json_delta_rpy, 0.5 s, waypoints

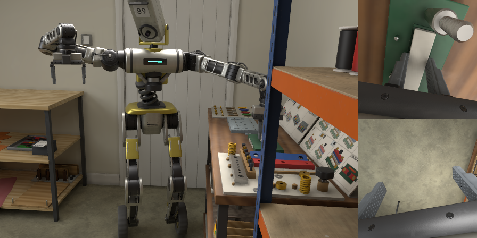R 291 -391 221, 0 0 -100, 0 100 0, 110. L 603 378 41, 0 -1 -100, -25 -97 1, 29. Base. Camera 1696 -182 399, -95 19 -24, 19 98 2

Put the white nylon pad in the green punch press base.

{"right": {"position": {"x": -0.1, "y": 0.1, "z": 0.0}}, "left": {"position": {"x": -0.6, "y": 0.7, "z": -3.4}, "rotation": {"roll": 0.3, "pitch": 0.1, "yaw": -0.2}, "grip": 0.35}, "base": {"forward": -0.1, "left": 0.0, "turn_left": 0.0}}
